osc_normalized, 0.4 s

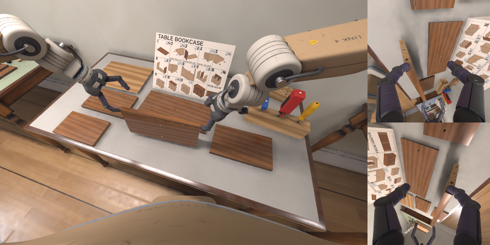R 424 -75 198, 39 26 -88, -92 18 -36, 80, tips 0 -49 146, 0 48 146. L 502 254 201, 21 -42 -88, 91 -25 34, 81, tips 0 48 146, 0 -49 146. Base. Head 1 55. Camera 91 2 630, 57 0 -82, 1 -100 0

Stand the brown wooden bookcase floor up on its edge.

[0.169, 0.031, -0.042, -0.018, 0.011, -0.068, -0.04, 0.000, 0.000, 0.000, 0.000, 0.006, 0.003, 0.266, 0.010, -0.060, -0.005, -0.001, -0.067, -0.01, 0.000, 0.000, 0.000, 0.000, 0.007, 0.000, 0.000, 0.000, 0.000, 0.000, 0.000]
